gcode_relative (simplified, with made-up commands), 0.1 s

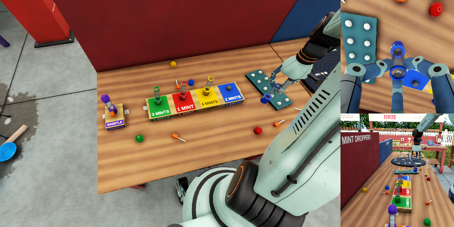R 314 -349 168, -1 0 -100, 18 98 -1, 19, tips 0 -16 145, 16 10 146, -15 9 145. Base. Head -14 62. Camera 34 194 685, 45 -11 -88, -24 -97 0

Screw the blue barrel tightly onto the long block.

G91 G1 X15.7 Y22.5 Z2.3 A0.0 B0.0 C7.4 S4.3
